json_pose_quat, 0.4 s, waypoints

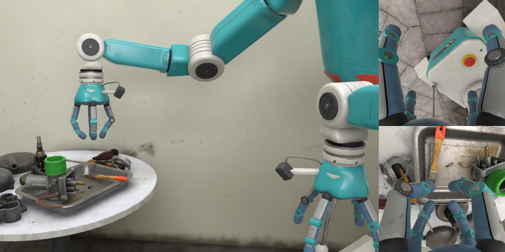R 422 -641 129, 10 12 -99, 93 -36 5, 30, tips 0 -21 123, 21 0 123, 0 22 123, -22 0 123. L 288 -40 67, 0 1 -100, 0 -100 -1, 126, tips 0 73 123, 73 0 123, 0 -73 123, -73 0 123. Camera 831 262 396, -60 -76 -25, -78 62 0
{"right": {"position": [0.422, -0.641, 0.129], "rotation": [0.022, -0.822, -0.564, -0.074], "gripper": 0.030, "thumb": [0.000, -0.021, 0.123], "index": [0.021, 0.000, 0.123], "middle": [0.000, 0.022, 0.123], "ring": [-0.022, 0.000, 0.123]}, "left": {"position": [0.288, -0.040, 0.067], "rotation": [0.003, -1.000, -0.001, 0.001], "gripper": 0.126, "thumb": [0.000, 0.073, 0.123], "index": [0.073, 0.000, 0.123], "middle": [0.000, -0.073, 0.123], "ring": [-0.073, 0.000, 0.123]}}

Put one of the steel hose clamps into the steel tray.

{"right": {"position": [0.352, -0.670, 0.121], "rotation": [0.055, -0.884, -0.450, -0.118], "gripper": 0.019, "thumb": [0.000, -0.020, 0.123], "index": [0.020, 0.000, 0.123], "middle": [0.000, 0.020, 0.123], "ring": [-0.020, 0.000, 0.123]}}
